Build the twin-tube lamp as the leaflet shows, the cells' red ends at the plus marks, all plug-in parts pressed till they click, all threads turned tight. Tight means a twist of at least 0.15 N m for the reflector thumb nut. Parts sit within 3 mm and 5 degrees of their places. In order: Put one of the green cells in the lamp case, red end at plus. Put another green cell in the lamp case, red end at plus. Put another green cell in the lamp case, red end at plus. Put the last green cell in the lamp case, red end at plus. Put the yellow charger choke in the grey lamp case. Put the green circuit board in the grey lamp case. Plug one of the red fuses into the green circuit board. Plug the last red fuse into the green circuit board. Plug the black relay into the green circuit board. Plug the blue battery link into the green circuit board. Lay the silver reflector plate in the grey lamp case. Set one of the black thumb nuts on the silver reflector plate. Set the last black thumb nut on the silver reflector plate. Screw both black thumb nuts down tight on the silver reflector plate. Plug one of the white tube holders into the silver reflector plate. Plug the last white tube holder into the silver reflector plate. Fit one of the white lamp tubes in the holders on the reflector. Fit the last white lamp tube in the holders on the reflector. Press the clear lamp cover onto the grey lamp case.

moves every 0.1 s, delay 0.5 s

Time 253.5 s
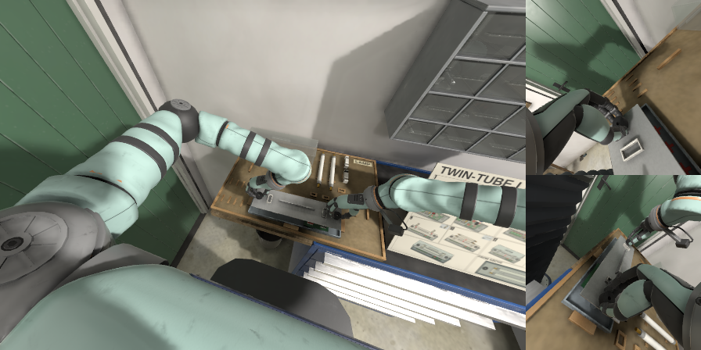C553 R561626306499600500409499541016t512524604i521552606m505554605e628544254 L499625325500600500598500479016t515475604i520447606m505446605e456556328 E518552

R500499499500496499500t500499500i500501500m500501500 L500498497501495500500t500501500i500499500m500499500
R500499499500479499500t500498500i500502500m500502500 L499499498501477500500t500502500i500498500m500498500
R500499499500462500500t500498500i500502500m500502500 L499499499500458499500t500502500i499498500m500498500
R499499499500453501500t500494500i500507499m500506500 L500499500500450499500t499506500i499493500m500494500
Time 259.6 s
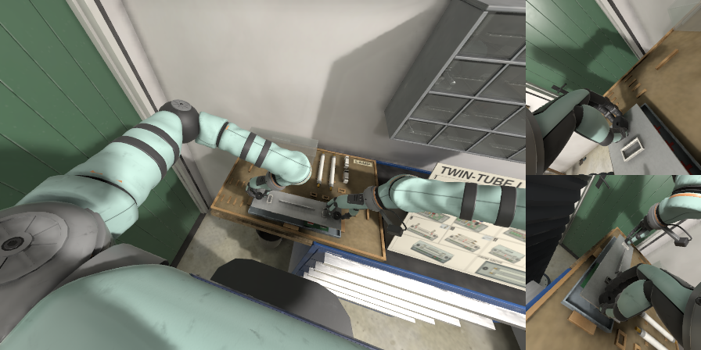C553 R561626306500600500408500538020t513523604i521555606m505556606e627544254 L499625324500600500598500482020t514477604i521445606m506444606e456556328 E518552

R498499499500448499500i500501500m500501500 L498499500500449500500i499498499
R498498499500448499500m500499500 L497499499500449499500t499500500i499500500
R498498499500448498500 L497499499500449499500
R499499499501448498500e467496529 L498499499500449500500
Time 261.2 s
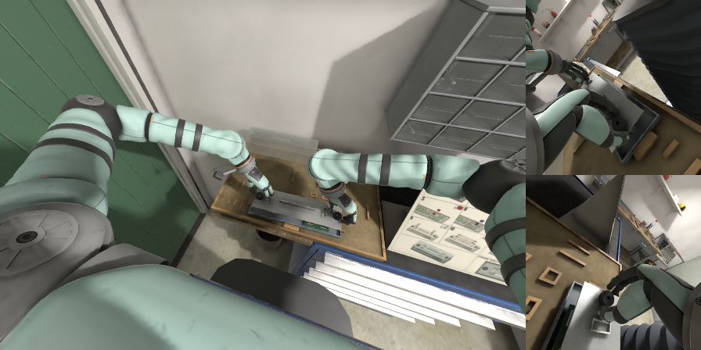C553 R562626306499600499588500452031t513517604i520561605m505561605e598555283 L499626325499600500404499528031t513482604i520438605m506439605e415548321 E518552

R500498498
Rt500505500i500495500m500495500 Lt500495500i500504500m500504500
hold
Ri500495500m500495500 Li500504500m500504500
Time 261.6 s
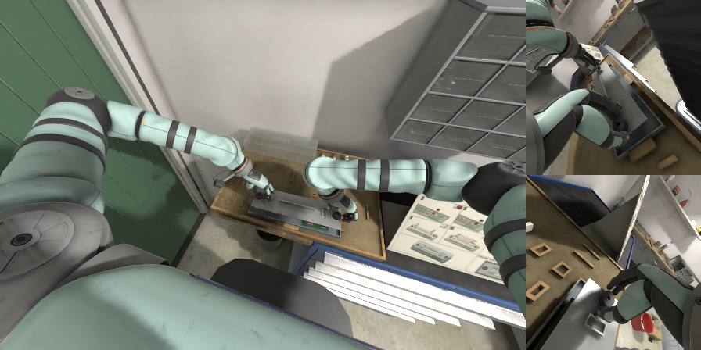C553 R561626306500600499591500459031t513517604i520561605m505561605e598555283 L499626324500600500402500520031t513482604i520438605m506439605e414546321 E518552

Rt500504500i500494500m500495500 L501499499500501500500t500496500i500504500m500504500
R501499499500501500500t500504500i500495500m500495500 Lt500499500i500504500m500504500
Rt500499500m500497500 Lt500501500i500504500m500504500
Rt500505499i499497499m500498499 Li500505500m500502500
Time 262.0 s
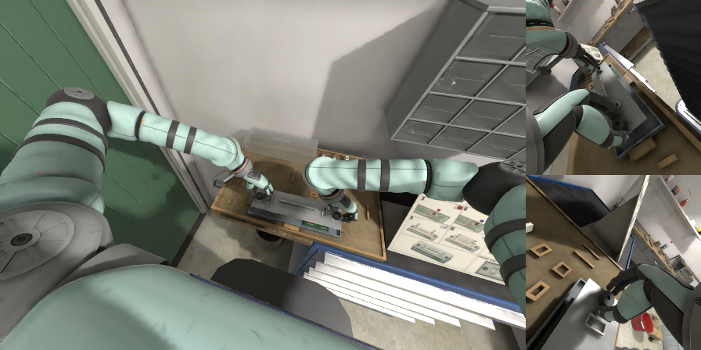C553 R561626306500600500591499459025t513521604i520558605m505558605e598555283 L499626324500600500402500521025t513479604i520441605m506441605e414546321 E518552

R500499499501501500500t501512497i499495498m500495498 L500498498500501500500i500505500m499499500
R500499499501513500500t502517495i499493498m500493497 L500499499501511501500t500497500i500501500m499501500
R500499499500533500500i499493498 L499500499501529501500t500490498i499503499m499504499
R500499499500546500500t502517495i499492498m499492497 L500499499500543500500t501487497i499505498m500506498
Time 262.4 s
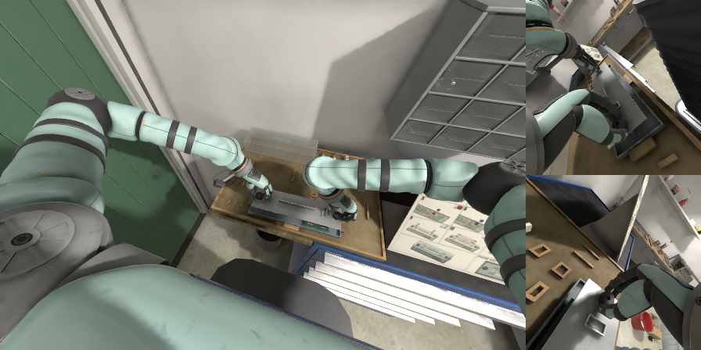C553 R562626306501600500591499458020t513522605i520554606m505554606e598555283 L499626324500600500402500522021t513478605i520445605m506445605e414546321 E518552

R500499499500550501500 L501498499499549500500t500488496i499507497m500507497
R501499499500551501500 L501498499499551500500t500487496i499508497m500507497
R501499498500551500500i498491497 L502498499500552500500t500486496i499508497m500508497e540506512
R501499498500550500500 L502498498501552500500
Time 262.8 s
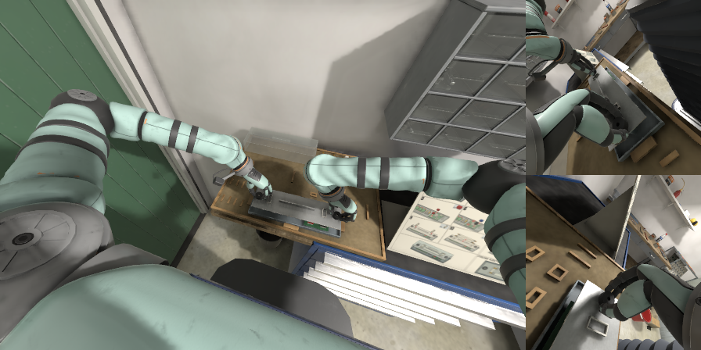C553 R562626306501600500578500438017t513524604i520553605m506554605e597554284 L499626324499600501409499542019t513478605i520446606m505446605e416549322 E518552

R501499498501550501500 L501498498501552501500t500485496
R501499498501550501500 L501498498501551501500
R501499498500550500500 L501498498501551501500e541496504
R500499498500550500500 L501498498501552501500
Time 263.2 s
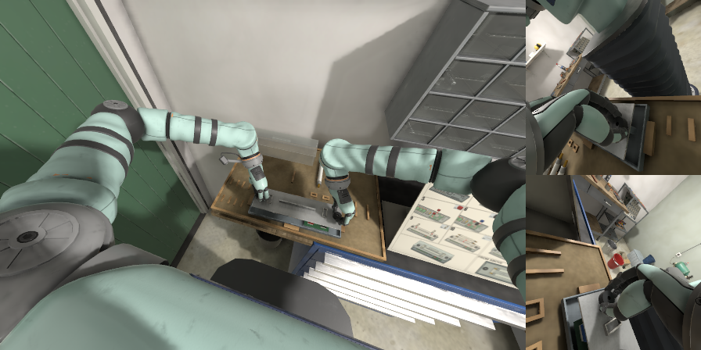C553 R561626306501600500512500401017t513524604i521553606m505554605e601552281 L499626324501600500464501593017t514477604i520447605m505447605e429555326 E518552

R500499498501550501500 L501498498501552501500
R501499498501551501500 L501498498501552501500
R501499498500551500500e523491471 L501498498501552501500
R500499498501550500500 L501498498501552500500t497485495
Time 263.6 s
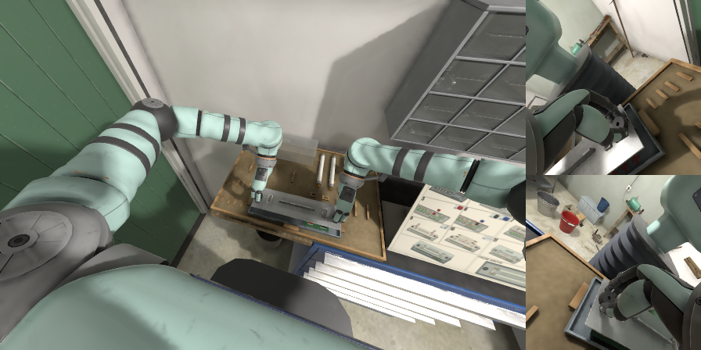C553 R561626306501600500438500421017t512524604i520553605m505554605e612554272 L499626324501600500541500591017t515477604i520448605m505447605e446555329 E518552

R501499499501550500500 L500498498501552500500
R500499498501538501500e505477493 L500498498501540500500
R500499497501517501500 L501498498501519500500
R500499498
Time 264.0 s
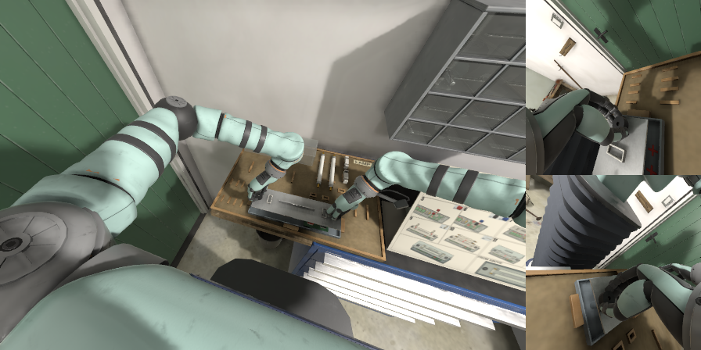C553 R561626306501600499401501488017t512524604i520553605m505554605e623552259 L499626324500600499594500535017t515477604i520447605m505447605e456554329 E518552

hold
Rt502513496i498492498m500493497
Rt501507499i499496499m500496499 Lt499493498i499504499m500504498
Rt499500500i500499500m500499500 Lt500501500i500501500m500501500
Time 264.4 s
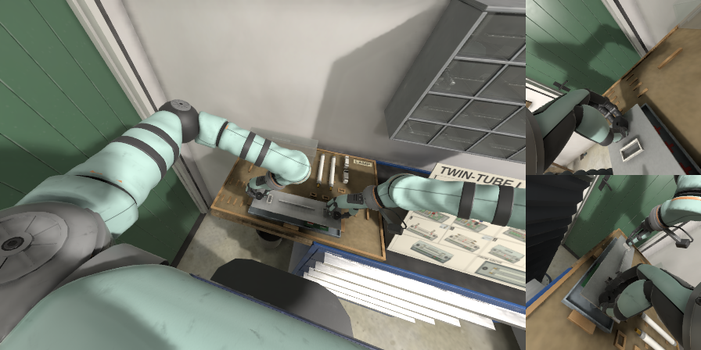C553 R562626306499600500409500541016t512525604i520553605m505554605e627543254 L499626324500600499598500480017t514476604i520447605m506446605e456556329 E518552

Rt500499500i500501500m500501500 L500498498500499500500i500499500m500499500
Rt500499500i500502500m500501500 Lt500502500i500499500m500499500
R500499499500489499500t500498500i500502500m500502500 L500498498501487500500t500502500i500498500m500498500
R500499499500470499500t500497500i500502500m500502500 L499499498501466500500t500503500i500498500m500498500
R499499499500456500500t501495499i500506499m500506499 L500499500501453500500t500504500i499495500m500495500
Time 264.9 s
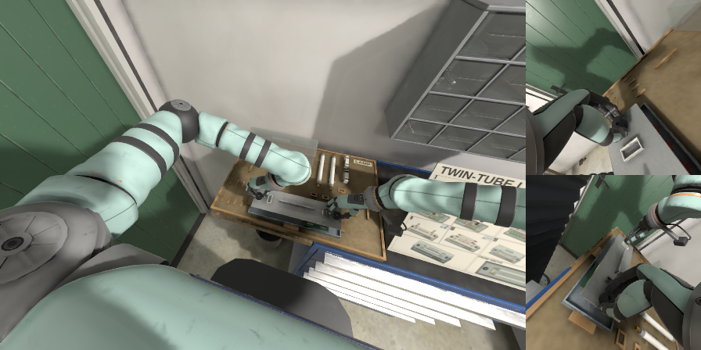C553 R561626306500600500409500540018t512524604i520554606m505554606e627543254 L499626324500600499598500479018t514476604i520446605m506445605e456556328 E518552

R498499500500450501500t501496500i500505500m501506499 L500498500500450500500t499503500i499494499
R498499500500449500500m501503500 L498498500500449500500
R498498500500449499500e473505533 L497499500500449499500i500499500
R497498499500448499500m500499500 L497499499500449499500
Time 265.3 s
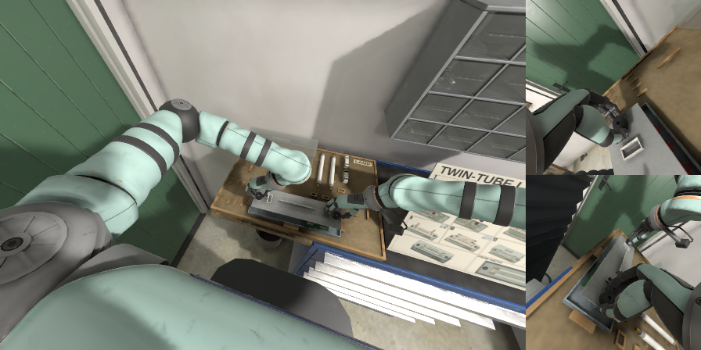C553 R562626306501600500404501528022t512522605i521556606m505557606e626547256 L499626324500600500600500495023t514479604i521444605m506443606e457554329 E518552

R497498499500448499500 L498499499500449499500
R499498499500449498500 L498499499500449500500
R500498499500448498500e468496526 L499498499500449500500
R500499499500448498500 L499499499500449499500
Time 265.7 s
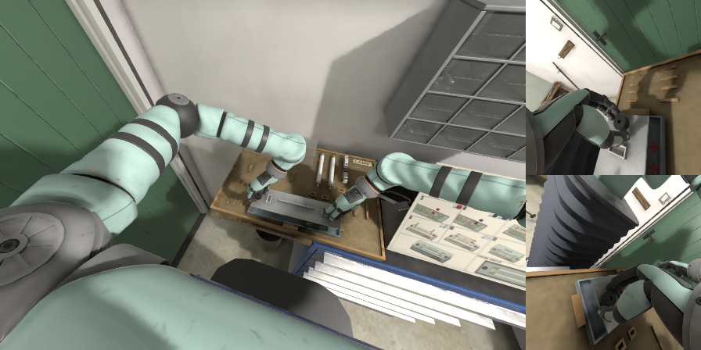C553 R561626306499600500411499454032t513518604i521562606m505562605e617554266 L499625324499600500575500566031t513482604i520438605m506439606e452553329 E518552

R500499500501449498500 L499499499500449499500
R500498499501449499500 L499499499500449499500
R501498499501448499500 L499498498500449499500e463492488
R501499499501448499500 L499498498501449499500
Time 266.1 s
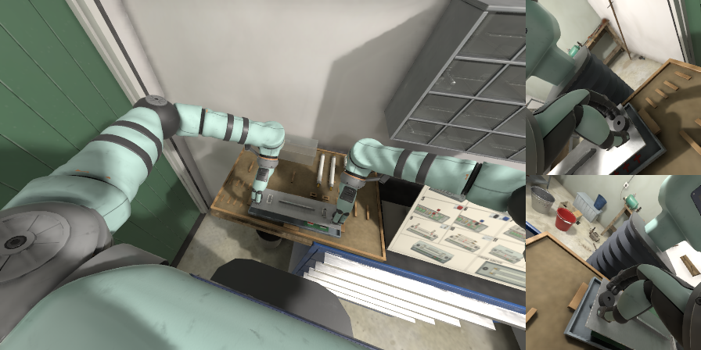C553 R561626306499600500470499404032t513517605i521562606m505561605e605554278 L499626324499600500506500600031t513482604i520439605m506439606e438554328 E518552

R501499499501449499500 L500499498501450500500
R501499499501460499500 L501498497500463499500
R501499499501482499500 L502497497500483498500
R501499499501496500500 L501498498
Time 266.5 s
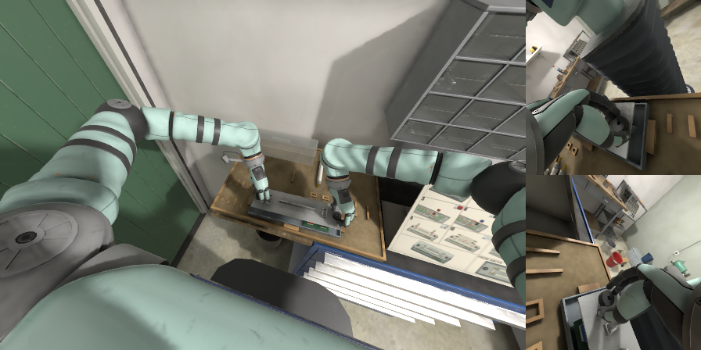C553 R561626306499600499547500412032t513517605i521562606m505561605e598554282 L499626324499600500433500575031t513482604i520439605m506439606e421553323 E518552

hold
hold
hold
Rt500503500i499495500m500497500 Lt500498500i500502500m500504499
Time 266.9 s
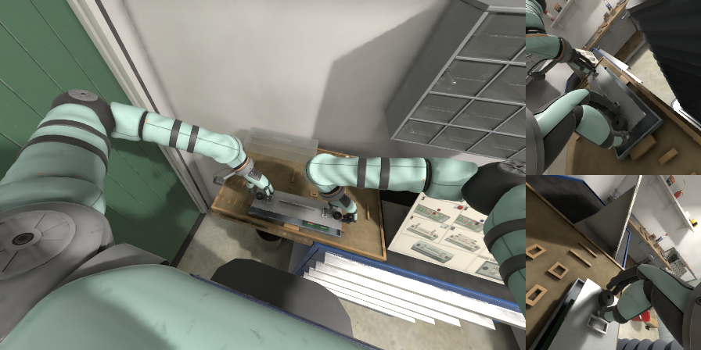C553 R561626306500600499591500459032t513517605i521562606m505561605e598556283 L499626325500600500402500521031t513482604i520439605m506439606e415546321 E518552

Rt500505500i499493500m500495500 L500498498500501500500t500496500i500505500m500506499
R501498499500501500500t500505500i500493499m500495500 Lt500496500m500505500
Rt500505500i500493499m500495500 L501499499t500496500i500505500m500504500
R501499499500501500500t500504500i500498500m500495500 L501499499501501500500t500497500i500505500m500504500
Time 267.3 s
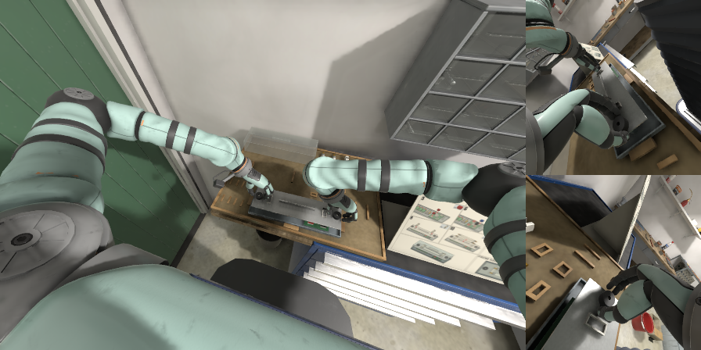C553 R561626306500600500591500460032t513517605i521562606m505561605e598556282 L499626324500600500402500520031t513482604i520439605m506439606e414546321 E518552

Rt500499500m500495500 Lt500501500i500505500m500505500
Rt500505499i499497499m500498499 L500499498500501500500i500505500m499500500
R500499499500504500500t501511497i499494498m500497498 L500499498500504501500t500494499i499502499m499502499
R499499499500523500500t501512497i499494498m500496498 L500500499500519501500t501487497i499504498m499504498
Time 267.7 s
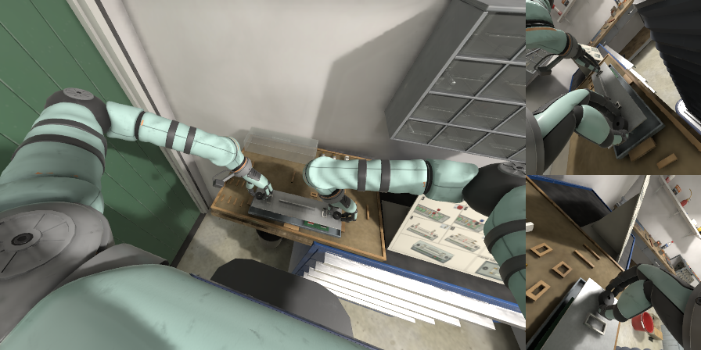C553 R561626306500600500591500459022t513522605i520556606m505557605e598556283 L499625324500600500402500521022t513479604i520443605m506444605e414547321 E518552

R499499499500541500500t501513496i499494498m500495498 L500499499500536500500t501483495i498507497m500508497
R500499499500549500500i499493498 L500499499500546500500t500486497i499507498m500506498
R501499499500551500500t501513496i499492498m500493498 L501499499500551500500t500486496i499508497m500507497e533512512
R501498498500551500500t502515495i499491497m500492497 L501498498500552500500
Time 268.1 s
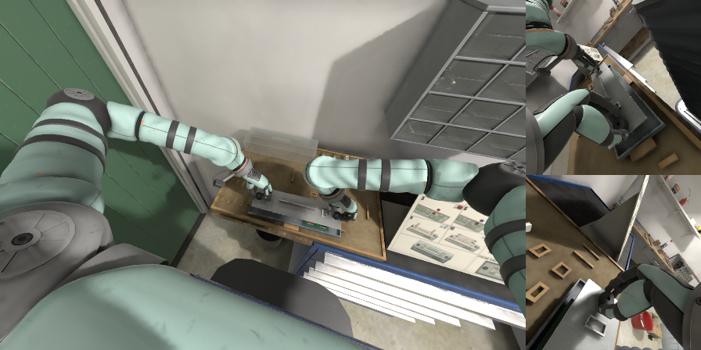C553 R561626306500600500590500457019t513522605i520554605m505554605e598555283 L499626324500600500403500523020t513479604i521447606m505446605e414547321 E518552

R501498498501550500500 L501498498500552500500
R500499498501550500500m499492497 L501499498500552501500i499507498
R500499498500550501500 L501498498500552501500e545499508
R501498498500550501500 L501498498501552501500
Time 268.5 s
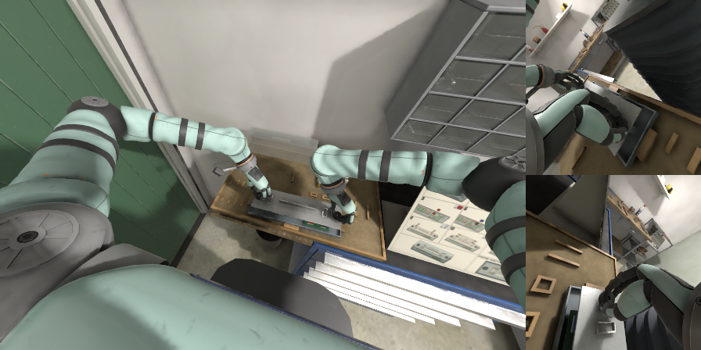C553 R562626306500600500549500413017t512524604i520554605m505555605e598553283 L499626324500600501430500571017t514476604i520446605m505446605e423553324 E518552

R501498498500550500500t502514496i498492498m500494498 L501498498501552501500
R500499498501550500500t503516496i498491498m500493497 L501498498501552501500
R500499498501550500500e528497469 L500498498501552500500
R500499498500551500500t503516495 L500498498500552500500
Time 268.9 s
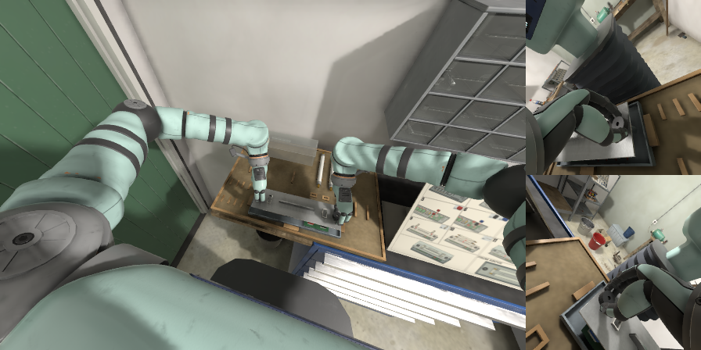C553 R561626306501600500473500404017t512524604i521553605m505554605e607554276 L499626324501600500502500600017t514477604i520447605m505447605e440555328 E518552

R500499498500550500500e521487473 L500499499500552501500
R500499498501550500500 L500499499501552501500t498486496m500505498
R500499498501546500500 L500498499501549500500
R499499498501528501500 L500498499501530500500
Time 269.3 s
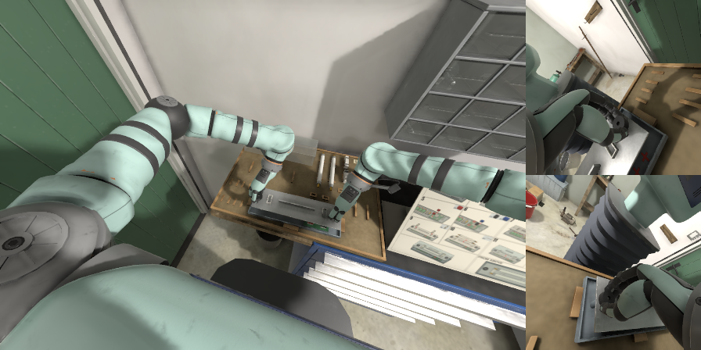C553 R561626306501600500413500451016t512524604i521553605m505553605e619554264 L499626324501600500573500569017t514477604i520446605m505447604e453554329 E518552

R499498498 L500498499501510500500
hold
Rt503510497i497493497m500495498
hold
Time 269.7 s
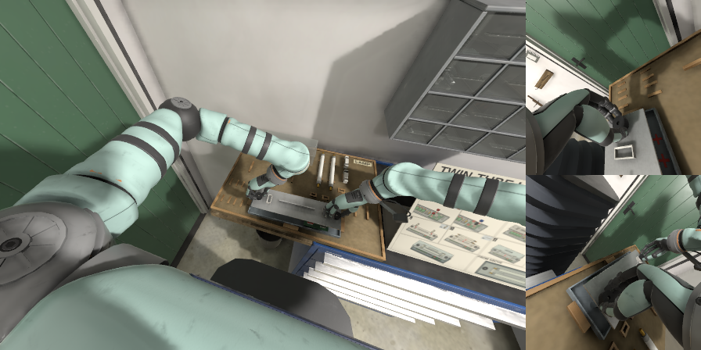C553 R561626306501600499403501526016t513525604i521554606m505554605e626546255 L499626324500600499600500497017t514476604i520446605m505447605e456556329 E518552

hold
Rt502511497m500496498 Lt499492497i499506498m500505498
R499498498
hold
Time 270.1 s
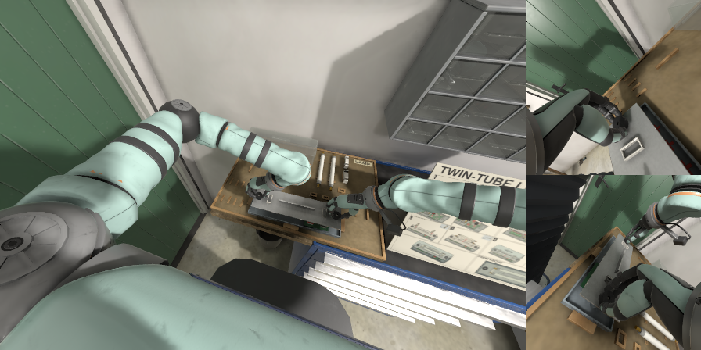C553 R561626306499600500409500541016t513525604i521553606m505554605e627544254 L499626324500600500598500480017t513476604i520446605m505446605e456556328 E518552

Lt499490497i499507498
L500498498t499488497i499508498m500506498
Lt500486496m500507497
Rt501505499i500496499m500498499 Lt500493499i499504499m500504499
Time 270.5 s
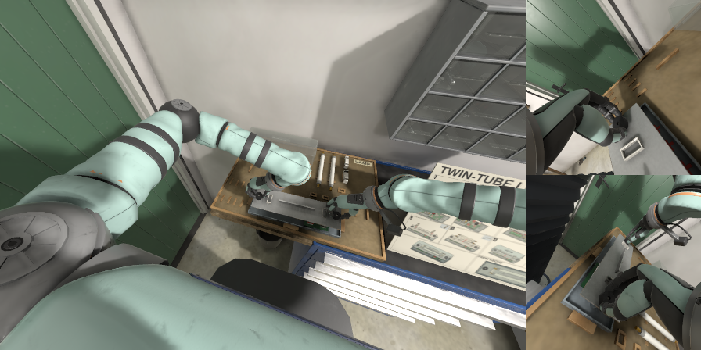C553 R561626306500600500408500540017t513524604i520554605m505554605e627544254 L499626324500600500598500480018t513476604i520446605m505446605e456556328 E518552

Rt501500500i500499500m500499500 Lt500501500i499500500m499500500
Rt500499500i500501500m500501500 Li500499500m500499500
Rt500499500i499502500m500502500 Lt500502500i500499500m500498500
R499499499500490499500t500498500i499502500m500503500 L500499499500488500500t500502500i500498500m500498500
R499499499500472499500t500497500i500503500m500503500 L500499499500468500500t500503500i500498500m500498500
R499499499500460500500t500496500i500505500m500505500 L499499500500455500500i500497500m500497500
R499499500500455501500m501504500 L499499500500451499500
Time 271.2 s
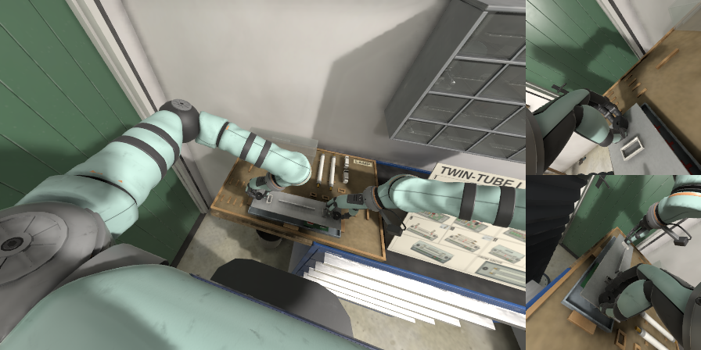C553 R561626306500600500408500540019t513523604i520555605m505554605e627544254 L499626324500600500598500480020t513477604i520444606m505445605e456556328 E518552

R499499500499453500500e480511527 L499499500500451499500
R498498499499453500500 L498498500500451500500t500501500i500498500m500498500
R497498499500453499500t500499500 L497498499500451500500t500502501
R498498499500453499500e471501530 L498498498500451499500i499499500
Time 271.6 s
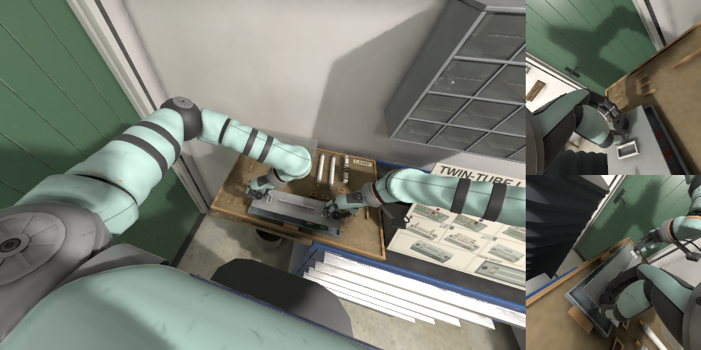C552 R561626306500600500400500505026t513520604i520558605m505558605e625550257 L499626324500600500598500521025t513480604i521442606m505442605e457554329 E518552

R499498499500453499500 L498499499500451499500
R499499499500453499500 L498499499500451499500
R500499499500453499500 L499499499500451499500
R500499499501453498500 L499499499500451499500
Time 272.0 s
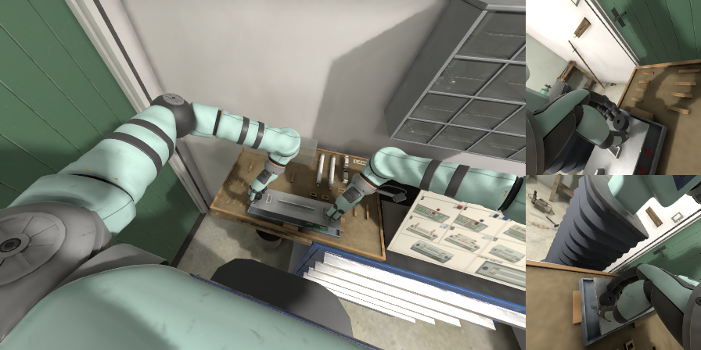C553 R561626306499600500422499438030t513518604i520561605m505561605e616554268 L499626324499600500556500583029t513481604i521439606m505440605e450553329 E518552

R500499499501464498500e481496513 L499498498500463499500e470498493
R501499499500483499500 L499498498500483499500
hold
R502499499
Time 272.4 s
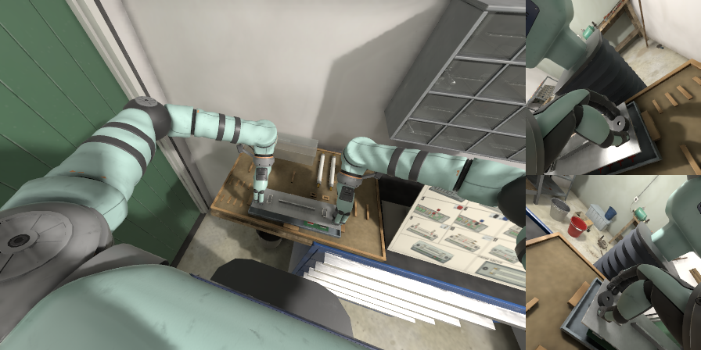C553 R561626306498600499482499402031t513518604i520561605m505561605e605554278 L499626324499600501483499599031t512482605i520439606m505439605e435555327 E518552

R502499499501500499500
hold
hold
hold
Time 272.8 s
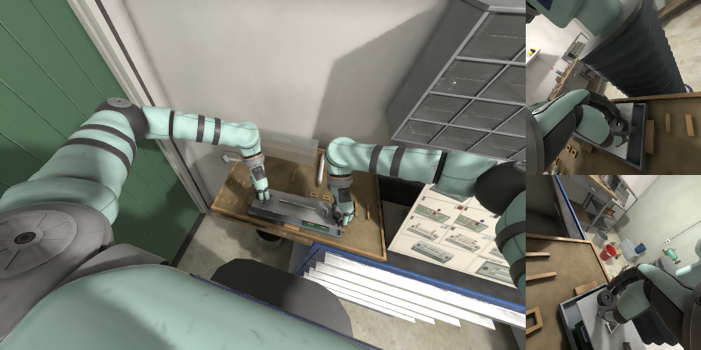C553 R561626306499600499516499401031t513518604i520561605m505561605e601553281 L499626324500600500451500587031t512482605i520439606m505439605e427554326 E518552

hold
L500499499
hold
hold
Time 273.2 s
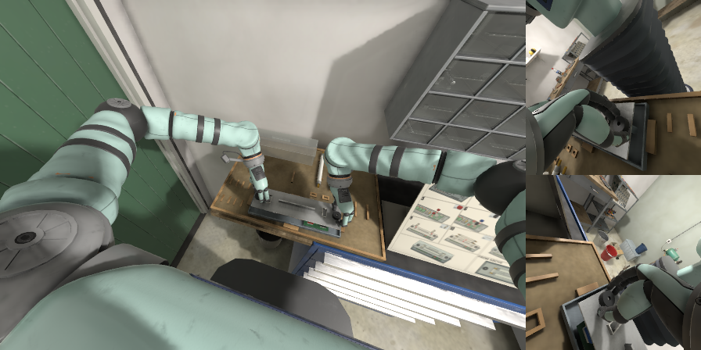C553 R561626306500600500516500401031t513518604i520561605m505561605e600553281 L499626324500600500451500587031t512482605i520439606m505439605e426554326 E518552

Rt500503500i500497500m500497500 Lt500496500i500504500m500503500
R500498499500501500500t500505500i500495500m500495500 Lt500493500i500506500m500505500
Ri500495500 Li500506500m500505500
Rt500504500i500495500m500495500 L500498499500501500500t500494500i500506500m500505500
R500499498500501500500t500504500i500495500m500495500 Lt500500499i500506500m500505500
Rt500504500i500499500m500495500 Li500501500m500505500
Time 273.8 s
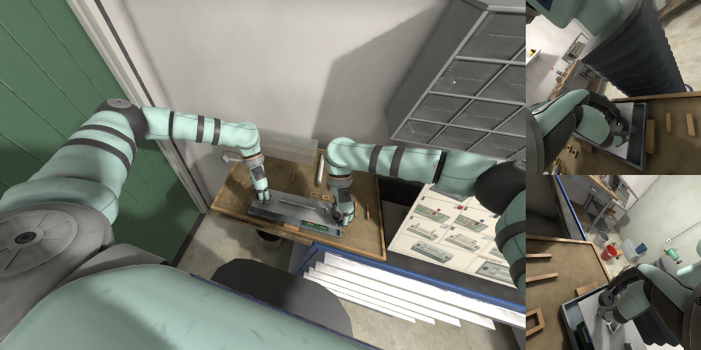C553 R561626306500600500516500401031t513518604i520561605m505561605e600553281 L499626324500600500452500587030t512482605i520439606m505439605e427554326 E518552

Rt500499500m500495500 L500499499500501500500t501493499i500504499m500502499
R500499499500504500500t501506498i500496499m500498499 L500499499500504500500t501486497i499506498m500503498
R500499499500520500500t501513496i499493498m500496497 L499499499500521500500t502480495i499509497m500506497
R500499499500537500500 L500499499500540500500t502480494i498509497m500507497
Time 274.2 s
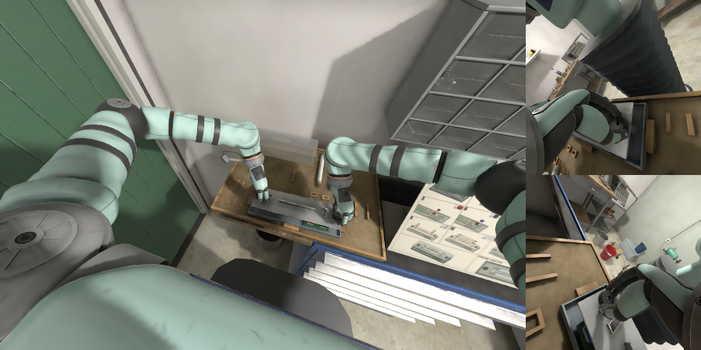C553 R561626306500600500514500401020t513523604i520556606m505555605e600553281 L499626324500600500452500588019t512477605i520445606m505445606e427554326 E518552

R501499499500545501500 L501499498500548501500t503482494i498510497e539499507
R501499498501546500500t502512497i499494498 L501499498501549501500
R500499498501546500500t503513496i499492498m499494498 L500498498501549500500
R500499498500546501500t504515496m499493498e526499476 L499498498500549500500
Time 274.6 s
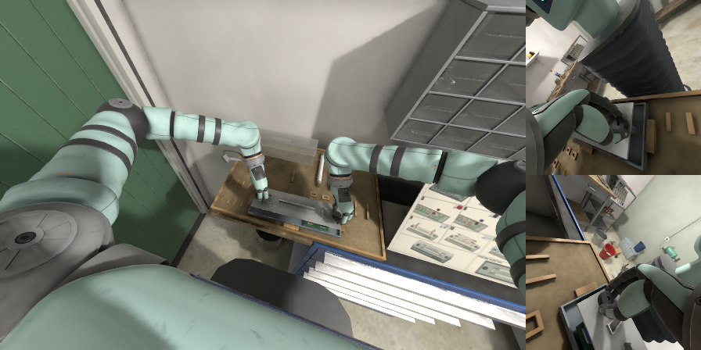C553 R561626306500600500507500400018t513523604i520554605m506553606e602553281 L499626324500600500459500591018t512476605i520446606m505446605e430555327 E518552

R500498498500546501500 L499499498501549501500
R500499498500546500500 L499499499501549501500
R500499498500546500500t505516495 L499498499500549500500
R499499498501546500500e518489476 L499498499500549500500
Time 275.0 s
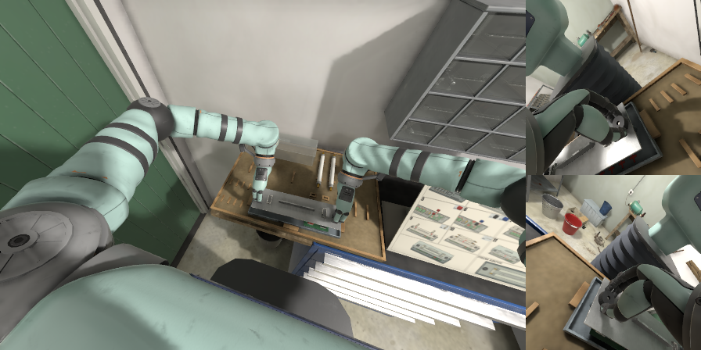C553 R561627306501600500443500418017t511524604i520554605m506553605e612555272 L499626324500600500529500596017t513475605i520446606m506446605e445555329 E518552

R499499499501546500500 L499499499501549500500
R499499499501543500500 L499499499501545500500t497482494i499511496m500505497
R499498499501527501500t509515496i498492498m500492497 L499499499500528500500
Lt492483494i499512496m500504498
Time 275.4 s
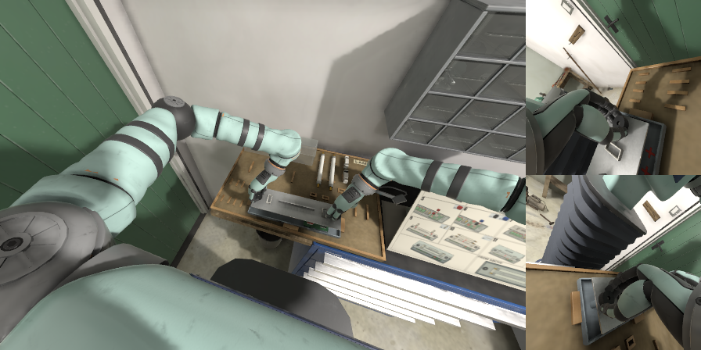C553 R561626306501600499403500474016t510524604i520553605m505553605e622552260 L499626324500600499587500549017t514475605i520445606m505447605e455555329 E518552

L499498500500501500500
Rt511515496i497491497 Lt490484494
hold
Rt512515495 Lt489484494
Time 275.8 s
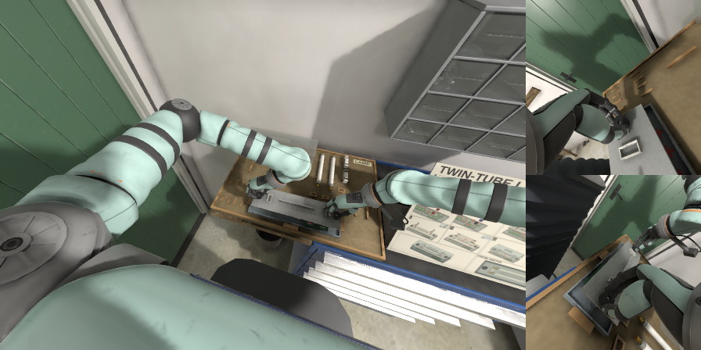C552 R561626306501600500407501537015t508525603i521553605m505553605e627544255 L499626325500600500599500483016t519475604i520445606m505448605e456556329 E518552

hold
L498498499
hold
hold
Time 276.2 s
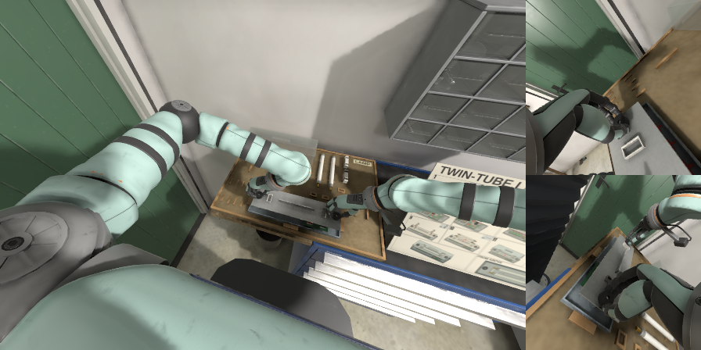C553 R561626306500600500408500540015t508525604i521554606m506553605e627544254 L499626324500600500598500480015t519474604i521445606m504448605e456556329 E518552

Rt509511497i498492497m499494497 Lt494488497i498509498m501503499
R498499498t503504499i499497499m500498499 L498498500t497496499i499503499m500501499
R498499497500500500500t500499500i500501500m500501500 L499498501t500501500i500499500m500499500
R498498497500497500500t500499500i500502500m501502500 L499498501500497500500i500499500m500498500
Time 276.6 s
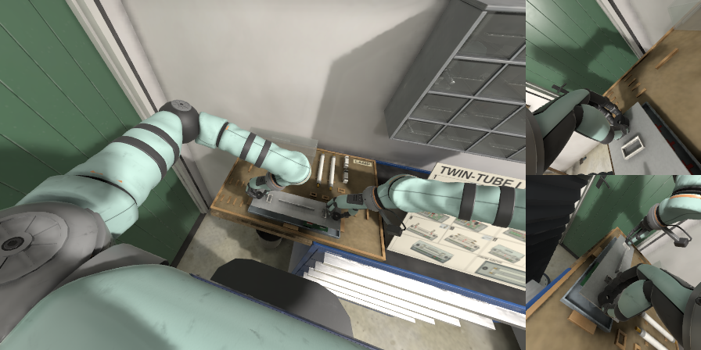C553 R561626306500600500408500540016t509525604i521554606m506553605e627544254 L499626324500600500598500480016t517475604i521445606m504448605e455556328 E518552

R499499498500485499500t501498500i500502500m500502500 L499498501500483500500t500501500i500498500m500498500
R499499499499471499500t501498500i500502500m500503500 L499499500501469500500t499502500i500497500m500497500
R499498499500463500500t502494500i500506500m500506500 L499499500501462500500t499505500i500494500m500494500
R498498500500461501500i499505500m500506500e486513520 L499498500500461499500t497506499m501494500
R498499500500460500500t502496501m500504500 L499498499500462499500t496504499i499498499
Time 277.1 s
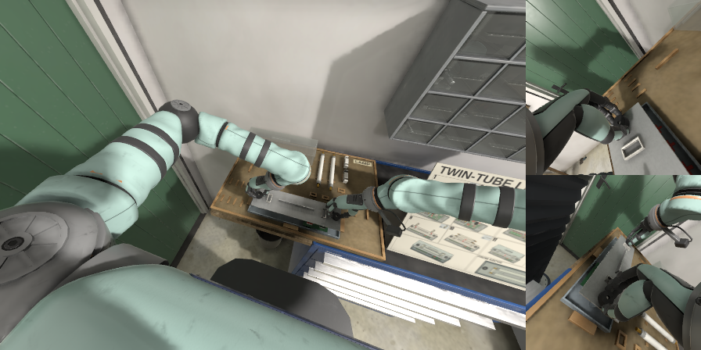C553 R561626306500600500408500539018t508524604i521555606m505554605e627545254 L499626325500600499598500481018t518476605i521444606m504447605e456556329 E518552

R498498499500463500500t502499501i499501500 L498499499500465500500t497501500
R498498499500477499500 L498499499499478500500
R499499499500492499500
R500499498t501500500 L500498498500499500500t499500500m500499500
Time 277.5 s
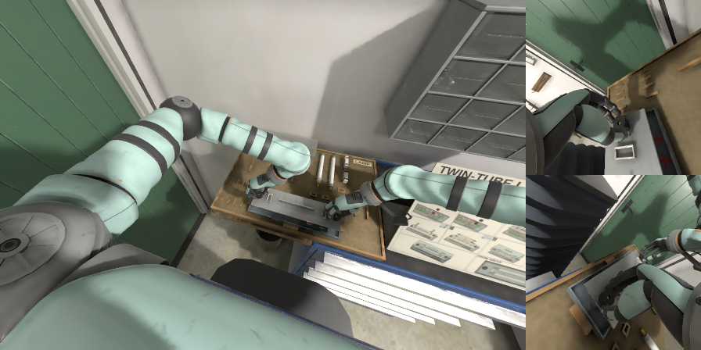C553 R561626305500600500400500495027t510520604i521560606m506559605e623551259 L499626325500600500596500528027t517480605i521439606m504442605e456554329 E518552

hold
L500499499
hold
R499499500
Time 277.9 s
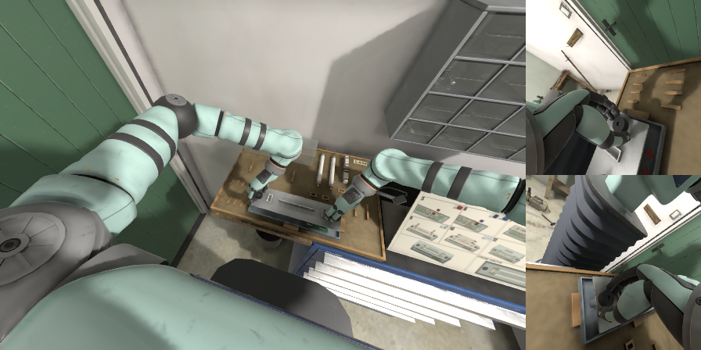C553 R561626305499600500412500453031t512518605i520562606m505561605e619554265 L499626325500600499577501564031t514483605i520439605m505440605e454553329 E518552

R499499501 L499500500
hold
hold
hold
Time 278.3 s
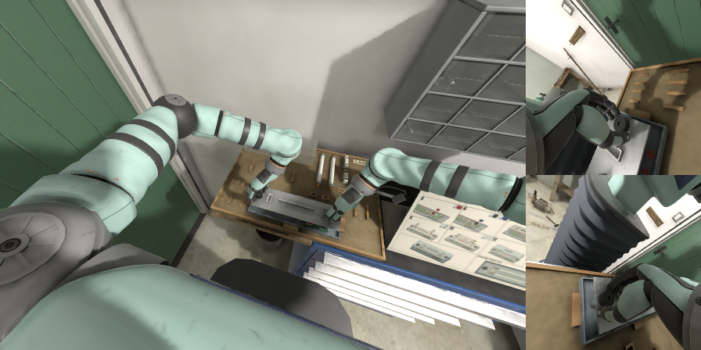C553 R561626305499600500412499453031t512518605i520562606m505561605e619554265 L499626325499600500576501565031t513483605i520439605m505439605e454554329 E518552

Rt500506500i500494500m500495500 Lt500495500i500504500m500504500
hold
R499499499500501500500t500506500i500493500m500495500 L499498500500501499500t500495500i500504500m500504500
Rt500505500i500498500m500495500 Lt500495500i500504500m500504500
